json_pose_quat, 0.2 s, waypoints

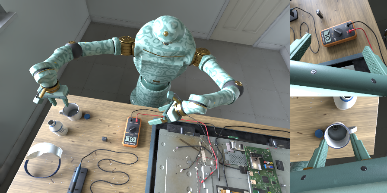R 596 -489 183, 15 -2 -99, 12 -99 4, 47. L 597 -4 225, 3 -68 -73, -84 38 -39, 108. Camera 894 -74 878, -51 0 -86, -13 99 8
{"right": {"position": [0.596, -0.489, 0.183], "rotation": [0.016, 0.995, 0.064, 0.075], "gripper": 0.047}, "left": {"position": [0.597, -0.004, 0.225], "rotation": [0.162, 0.449, -0.816, 0.327], "gripper": 0.108}}

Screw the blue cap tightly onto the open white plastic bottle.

{"right": {"position": [0.617, -0.497, 0.203], "rotation": [0.028, 0.995, 0.013, 0.096], "gripper": 0.053}, "left": {"position": [0.591, -0.035, 0.225], "rotation": [0.223, 0.477, -0.776, 0.347]}}
